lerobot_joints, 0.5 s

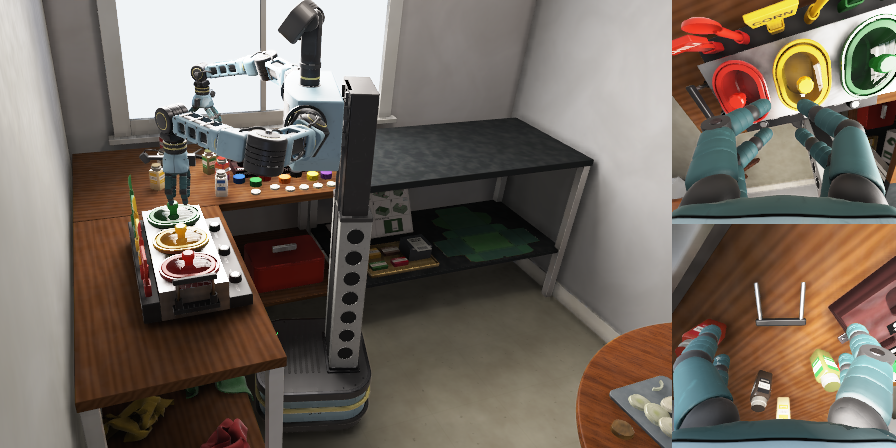R joints 94 75 -112 54 -77 76 3, 432 -627 142, 0 2 -100, -90 44 1, 112, tips 18 -72 127, 19 72 128, -19 72 128, -19 -72 128. L joints 118 68 -111 117 -79 91 -44, 417 281 275, 0 0 -100, 0 -100 0, 26, tips 19 21 131, 19 -21 131, -19 -21 131, -19 21 131. Torso joints 749. Base. Camera 198 1721 1013, -13 -86 -49, -99 11 6
{"right_j1.pos": 93.7, "right_j2.pos": 75.0, "right_j3.pos": -112.0, "right_j4.pos": 54.3, "right_j5.pos": -76.8, "right_j6.pos": 75.9, "right_j7.pos": 3.1, "right_grip.pos": 100, "right_thumb_x.pos": 18.4, "right_thumb_y.pos": -72.2, "right_thumb_z.pos": 127.4, "right_index_x.pos": 18.6, "right_index_y.pos": 72.2, "right_index_z.pos": 127.8, "right_middle_x.pos": -18.6, "right_middle_y.pos": 72.3, "right_middle_z.pos": 127.8, "right_ring_x.pos": -18.6, "right_ring_y.pos": -72.1, "right_ring_z.pos": 127.5, "left_j1.pos": 118.3, "left_j2.pos": 68.4, "left_j3.pos": -111.0, "left_j4.pos": 116.5, "left_j5.pos": -78.6, "left_j6.pos": 90.5, "left_j7.pos": -44.0, "left_grip.pos": 23, "left_thumb_x.pos": 18.6, "left_thumb_y.pos": 20.9, "left_thumb_z.pos": 131.3, "left_index_x.pos": 18.6, "left_index_y.pos": -21.3, "left_index_z.pos": 131.4, "left_middle_x.pos": -18.6, "left_middle_y.pos": -21.1, "left_middle_z.pos": 131.2, "left_ring_x.pos": -18.6, "left_ring_y.pos": 20.9, "left_ring_z.pos": 130.7, "t1.pos": 749.0, "forward.pos": 0.0, "left.pos": 0.0, "turn_left.pos": 0.0}

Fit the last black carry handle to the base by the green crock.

{"right_j1.pos": 88.5, "right_j2.pos": 72.0, "right_j3.pos": -112.3, "right_j4.pos": 50.5, "right_j5.pos": -73.2, "right_j6.pos": 71.7, "right_j7.pos": 1.4, "right_grip.pos": 100, "right_thumb_x.pos": 18.4, "right_thumb_y.pos": -72.3, "right_thumb_z.pos": 127.3, "right_index_x.pos": 18.6, "right_index_y.pos": 71.7, "right_index_z.pos": 127.4, "right_middle_x.pos": -18.6, "right_middle_y.pos": 71.7, "right_middle_z.pos": 127.4, "right_ring_x.pos": -18.6, "right_ring_y.pos": -71.7, "right_ring_z.pos": 128.0, "left_j1.pos": 118.3, "left_j2.pos": 68.3, "left_j3.pos": -111.0, "left_j4.pos": 116.4, "left_j5.pos": -78.6, "left_j6.pos": 90.5, "left_j7.pos": -44.1, "left_grip.pos": 23, "left_thumb_x.pos": 18.6, "left_thumb_y.pos": 20.9, "left_thumb_z.pos": 131.4, "left_index_x.pos": 18.6, "left_index_y.pos": -21.2, "left_index_z.pos": 131.5, "left_middle_x.pos": -18.6, "left_middle_y.pos": -21.5, "left_middle_z.pos": 130.9, "left_ring_x.pos": -18.6, "left_ring_y.pos": 21.6, "left_ring_z.pos": 130.7, "t1.pos": 749.0, "forward.pos": -0.1, "left.pos": 0.0, "turn_left.pos": 0.0}
